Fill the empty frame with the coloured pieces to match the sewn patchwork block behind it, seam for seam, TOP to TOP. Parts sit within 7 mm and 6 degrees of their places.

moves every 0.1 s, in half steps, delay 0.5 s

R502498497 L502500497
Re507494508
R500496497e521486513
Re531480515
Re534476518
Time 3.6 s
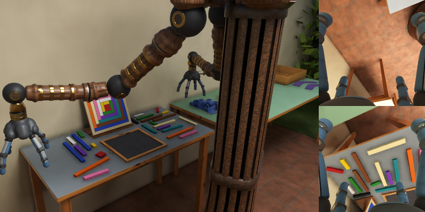C522 R566674773500600500458500409196t500390679i609500679m500609679r391500679e598608674 L365659499500600500542500591195t500610679i610500679m500390679r390500679e458594544

Re536476519
Re535474520
Re534472522 L500498497
Re534468522
Re532466524
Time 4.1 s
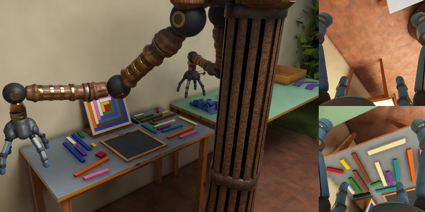C522 R565674773500600500458500409196t500390679i609500679m500609679r391500679e602606675 L365659499500600500542500591195t500610679i610500679m500390679r390500679e459594544

Re531464525
Re528462526 L502500497
Re526460526
Re524456528
Re523454529
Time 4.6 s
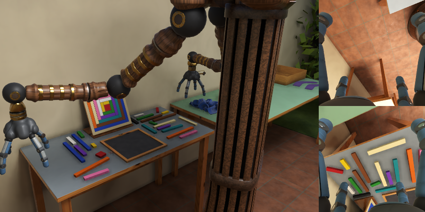C522 R565674773501600500458500409196t500390679i609500679m500609679r391500679e612599680 L365659499500600500542500591195t500610679i610500679m500390679r390500679e458594544

Re520454530
Re518454530
Re515450531
Re510450530
Re508448530
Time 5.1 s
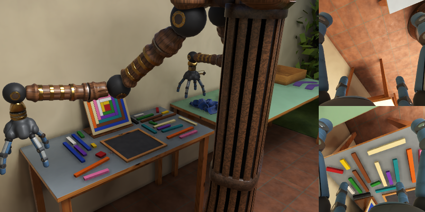C522 R565674773501600500458500409196t500390679i609500679m500609679r391500679e621589686 L365659499500600500542500591195t500610679i610500679m500390679r390500679e458594544

Re504448532
Re499448532
Re496450529
Re493446530
Re489446532
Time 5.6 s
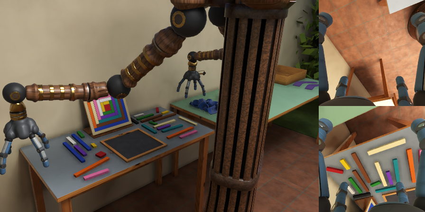C522 R565674773500600500458500409196t500390679i609500679m500609679r391500679e627576693 L365659499500600500542500591195t500610679i610500679m500390679r390500679e458594544

Re485448531
Re484448528
Re479450529
Re476452527
Re470454528
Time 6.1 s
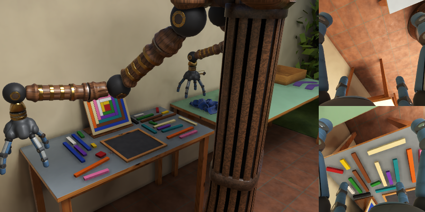C522 R565674773500600500458500409196t500390679i609500679m500609679r391500679e629562701 L365659499500600500542500591195t500610679i610500679m500390679r390500679e458594544

R502494497t500503500i498500500m500498500r502500500e472456524 L503502500t500497500i497500500m500503500r503500500
R502478497500502500500t500508500i492500500m500492500r508500500e488462513 L506510509502508501500t500492500i492500500m500509500r509500500
R502456497500506500500t500512500i488500500m500488500r512500500e504464505 L509516521500516503500t500488500i488500500m500512500r512500500
R502426497500512500500t500510500i489500500m500489500r511500500e512452504 L514522532501524506500t500490500i489500500m500511500r511500500
R501406496500516500500t500508500i489500500m500489500r511500500e516438502 L516524536501528506500t500492500i489500500m500511500r511500500
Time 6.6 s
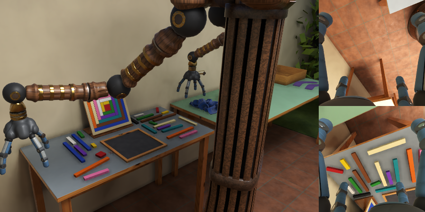C522 R565674773500600500458500409196t500390679i609500679m500609679r391500679e625547708 L365659499500600500542500591195t500610679i610500679m500390679r390500679e458594544

R499394492500518500500t500505500i489500500m500489500r511500500e517432500 L517526535502530504500t500495500i489500500m500511500r511500500
R493394483499520502500t500505500i489500500m500489500r511500500e517430497 L515528533502530504500t500495500i489500500m500511500r511500500
R486400465497522500500t500506500i489500500m500489500r511500500 L512526531501530506500t500494500i489500500m500511500r511500500
R476410448497522500500t500507500i489500500m500489500r511500500 L511524533500532507500t500493500i489500500m500511500r511500500
R471430427498522499500t500508500i489500500m500489500r511500500e511440491 L514524532501532506500t500492500i489500500m500511500r511500500
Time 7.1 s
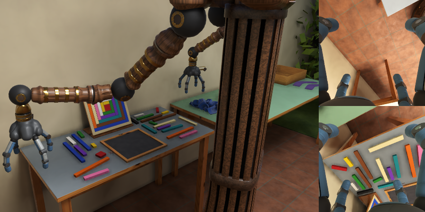C522 R566663773500600501452501412173t500404679i596500679m500596679r404500679e625534711 L367663505497600500555501584173t500597679i596500679m500404679r404500679e463597545

R467442416500522500500t500509500i489500500m500489500r511500500e505448494 L514522532501530506500t500491500i488500500m500512500r512500500
R463454409499524502500t500509500i489500500m500489500r511500500e502456494 L513522529498530506500t500491500i488500500m500512500r512500500
R459462406497524500500t500509500i488500500m500488500r512500500e497464498 L512522531498530506500t500491500i488500500m500512500r512500500
R459468403497524500500t500509500i488500500m500488500r512500500e493470500 L513524529501530506500t500491500i488500500m500512500r512500500
R459468403499524502500t500509500i488500500m500488500r512500500e490470500 L512522531501530506500t500491500i488500500m500512500r512500500
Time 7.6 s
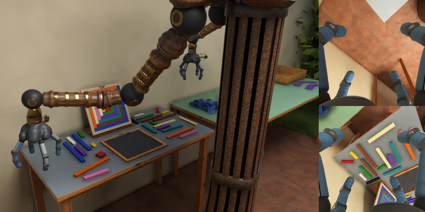C522 R562637765500600500435500424146t500413679i579500679m500579679r421500679e632514709 L370670515493600501576504564146t500587679i579500679m500421679r421500679e473604545

R459468403497522500500t500511500i487500500m500487500r513500500e486472502 L512524531498530506500t500489500i488500500m500512500r512500500
R459466403497522500500t500512500i487500500m500487500r513500500e482476504 L514524532498530506500t500488500i487500500m500513500r513500500
R461466405497522500500t500512500i487500500m500487500r513500500e481480506 L515524533498532506500t500488500i487500500m500513500r513500500
R461468405500520500500t500513500i487500500m500487500r513500500e476484510 L514524532497532508500t500487500i487500500m500513500r513500500
R461468405500518500500t500513499i487500499m500487499r513500499e470484510 L514526535498530506500t500487500i487500500m500513500r513500500
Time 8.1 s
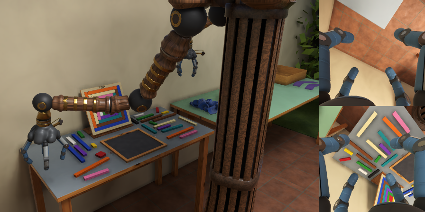C522 R551626740500600501420501441114t500428679i562500679m500562679r438500679e633500707 L373676524488599503591509540113t500572679i561500679m500439679r439500679e482610544

R461470410497516500500t500513499i494500499m500494499r506500499e469486512 L516528536498528506500t500487500i494500500m500506500r506500500
R471476427497512500500t500513500i494500500m500494500r506500500 L514524535498524506500t500487500i494500500m500506500r506500500
R480482449497508500500t500511500i496500500m500496500r504500500 L511520525499518504500t500487500
R492490474t500500499i497500499m500497499r503500499 L508510516500510503500t500497499i492500498m500508498r508500498
Rt500502498i492500497m500492497r508500497 L503502502t500498499i498500499m500502499r502500499
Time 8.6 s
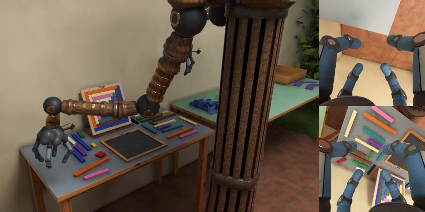C522 R540618715500600501409501458076t500447679i543500679m500542679r457500679e629492707 L376683534483599504598516511075t500553679i542500679m500458679r458500679e491615541

R502498497500500500500t500504500i499500500m500499500r501500500 L501498498500500500500t500497500
R501498496t500504500i498500499m500498499r502500499
Rt500502499i498500499m500498499r502500499
Rt500500501i502500501m500502501r498500501
Rt500500501i501500501m500501501r499500501
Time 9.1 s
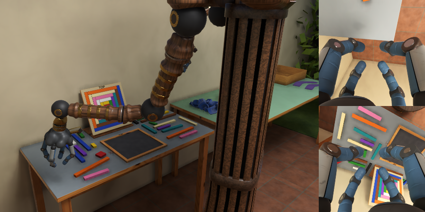C522 R534613701500600500406500466054t500461678i534500678m500534678r466500678e624489709 L379688541480598505598520494050t500537679i532500679m500468679r468500679e497619538

Rt500502500i498500500m500498500r502500500 L502498494
R502496494t500503499i495500499m500495499r505500499
Rt500501500i501500500m500501500r499500500
Rt500500501i504500501m500504501r496500501
hold
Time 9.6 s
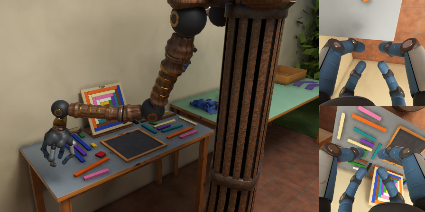C522 R534613701500600500406500466048t500465678i532500678m500532678r468500678e624489709 L379688541481598505598520494047t500533679i534500678m500467678r467500678e497619538

hold
hold
L501498496
L500496493
L499494492
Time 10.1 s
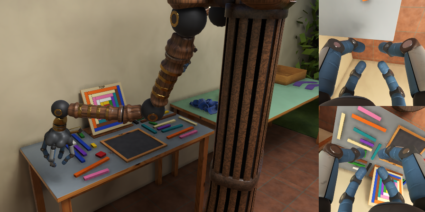C522 R534613701500600500406500466047t500466679i532500678m500532678r468500678e624489709 L379688541481598505598520494047t500533679i534500678m500467678r467500678e497619537

L497492488499502502500
L493492485
L493490483
L494488481499500502500e491500491
L494486478e493502485
L492486474499500502500e491502489
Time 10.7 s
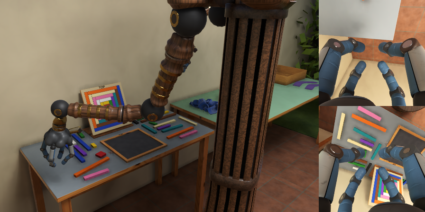C522 R534613701500600500406500466048t500466679i534500678m500534678r466500678e624489709 L379688540481598505598520494047t500533679i534500678m500467678r467500678e496619537

L490484473499500502500e490500490
L491482471498502503500e489500487
L490482470498502503500e491500486
L490480466e489502485
L491480464496502502500e489502485
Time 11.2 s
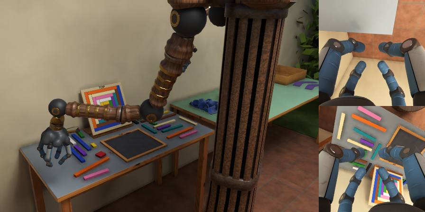C522 R534613701500600500406500466048t500466679i534500678m500534678r466500678e624489709 L376685536479598504598521493047t500533679i534500678m500467678r467500678e495619535

L491478464e490502483
L493476463498502503500e490500483
L492476460498502503500e491502481
L495478459496502502500e491502479
L496478458496502502500e491502479
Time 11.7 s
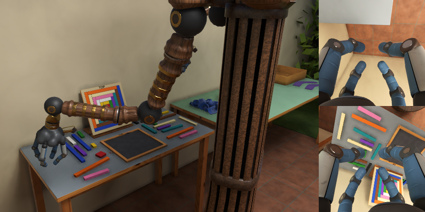C522 R534613701500600500406500466048t500466679i534500678m500534678r466500678e624489709 L373680529478597502597523492047t500533679i534500678m500467678r467500678e493620531

L496478458496502502500e492502477
L499478457496502502500e492502477
L500478456497502500500e493502475
L503478455496504499500e493502475
L506478455494504501500e496504475
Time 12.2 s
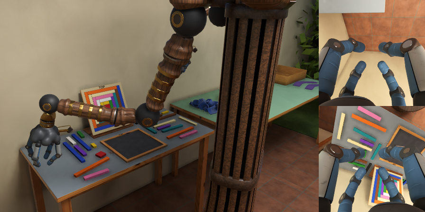C522 R534613701500600500406500466048t500466679i534500678m500534678r466500678e624489709 L371674519476597499596524489047t500533679i534500678m500467678r467500678e491621525

L509478457494504501500e499504474
R502498497 L509480460496504499500e499504474
L512482459496504499500e499502474
L514484461497504500500e502504474
L515484462498504499500e502504474
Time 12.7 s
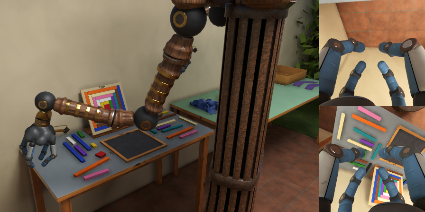C522 R534613701500600500406500466048t500466679i534500678m500534678r466500678e624489709 L370668507475597496596524485047t500533679i534500678m500467678r467500678e490622518

L516484465497506498500e502502474
L515484469498506499500e503502475
L513484475500506500500e505502476
L510484483502506501500e505502476
L506482492505506504500e504502478
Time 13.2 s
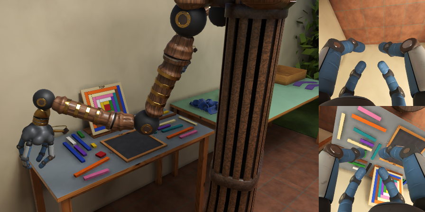C522 R534613701500600500406500466048t500466679i534500678m500534678r466500678e624489709 L373663497474596493595524480047t500533679i534500678m500467678r467500678e491623511

L501482498508506506500e504502481
L496480505510508507500e504502481
L492478514513508509500e503500480
L488476523516508512500e503500480
L484472528518510513500e500500480
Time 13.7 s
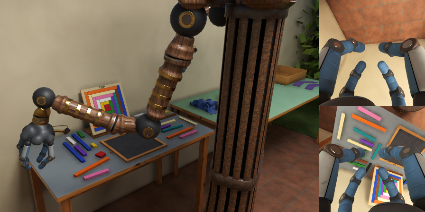C522 R534613701500600500406500466048t500466679i534500678m500534678r466500678e624489709 L377658490474596493594523475047t500533679i534500678m500467678r467500678e493624504

L484468533521510513500e499500482
L486464537521510513500e500500480
L486462539522510514500e503500480
L489462539522510514500e503500480
L493462540523510512500e504500481
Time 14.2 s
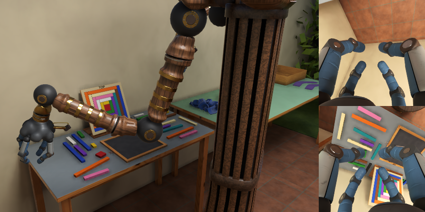C522 R534613701500600500406500466048t500466679i534500678m500534678r466500678e624489709 L375653494467594505590533471047t500533679i534500678m500467678r467500678e495625498

L496462539523510512500e504500481
L500462537522510511500e506500482
L502462534523510509500e506498482
L505462531521510508500e504498481
L508462526516510509500e504500481
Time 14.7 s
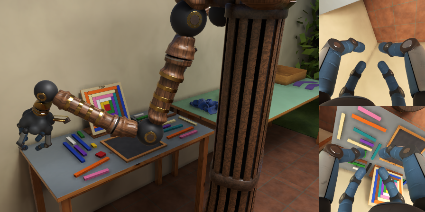C522 R534613701500600500406500466048t500466679i534500678m500534678r466500678e624490709 L370643505457587525582549471047t500533679i534500678m500467678r467500678e495625493

L511464518513512509500e504500481
L513468509509512509500e503498480
L513472499504514508500e501496478
L515478489497514508500e499496477
L515482479491514509500e499496477
